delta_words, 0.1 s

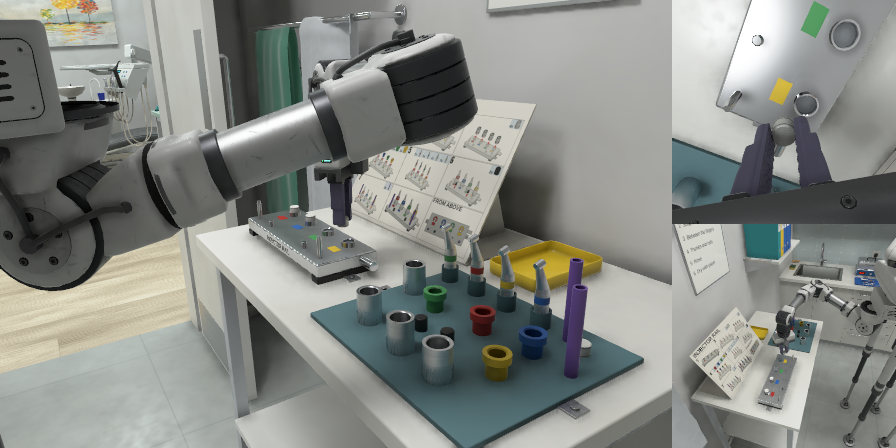R -2 278 870, 0 100 -1, 38 1 93, 19. Base. Camera 370, -1 32 95, 100 5 0

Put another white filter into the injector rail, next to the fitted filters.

R left 16 down 6 away 50 tipaway 0 close 5 B500500500
